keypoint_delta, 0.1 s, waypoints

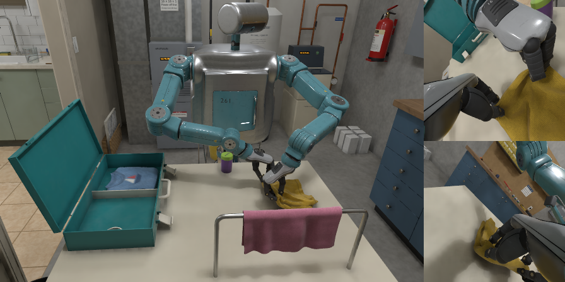R 218 623 926, 21 98 -7, 98 -21 1, 3, tips 14 33 125, 22 52 126, 1 51 126. L 236 621 811, 21 98 -3, 96 -21 17, 2, tips 15 -33 126, 21 -50 126, 9 -51 126. Base. Camera 1477, 1 45 89, 100 -1 0

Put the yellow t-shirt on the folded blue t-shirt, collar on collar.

R505485500504499500496501500t505536483i497476488m503488493 L505485500496501499504499501t504462483i497521489m497512494 B500500500
